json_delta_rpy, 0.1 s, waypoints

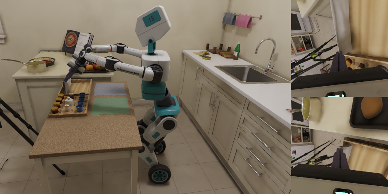R 776 -211 140, 64 9 -76, -76 -10 -65, 2. L 743 25 139, 64 9 -76, -76 -11 -65, 2. Base. Camera 179 1539 744, -5 -90 -44, -100 3 4

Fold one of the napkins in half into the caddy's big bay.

{"right": {"position": {"x": -11.7, "y": -1.6, "z": -8.6}, "rotation": {"roll": -0.4, "pitch": 0.4, "yaw": 0.0}, "grip": 0.00}, "left": {"position": {"x": -11.7, "y": -1.6, "z": -8.0}, "rotation": {"roll": 0.2, "pitch": 0.7, "yaw": 0.0}, "grip": 0.00}}
